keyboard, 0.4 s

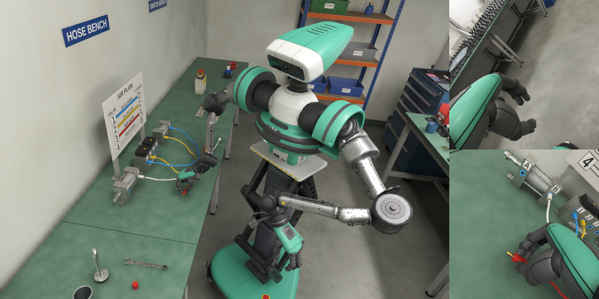R -132 957 1053, -3 100 -3, -98 -2 22, 7, tips 16 35 123, 24 57 125, 6 57 125, -9 41 58, -21 41 52. L 244 819 584, 0 100 0, -67 0 74, 32, tips 15 -23 124, 24 -71 125, 6 -71 125, -10 -40 66, -22 -39 59. Base. Camera 992, 4 56 83, 100 -6 0

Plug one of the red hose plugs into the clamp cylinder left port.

R> a32 r26 s13 k2 e15 l3 x7 thumb -1 -1 1 ring -1 1 -1
